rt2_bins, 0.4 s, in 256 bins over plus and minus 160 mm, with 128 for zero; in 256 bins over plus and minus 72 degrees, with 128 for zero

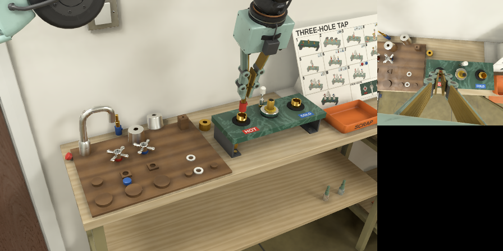R 1135 211 185, 1 25 -97, 100 -8 -1, 7. Camera 588 -576 720, 35 74 -57, 91 -42 1

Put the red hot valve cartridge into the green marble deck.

0 128 128 126 128 128 128 255
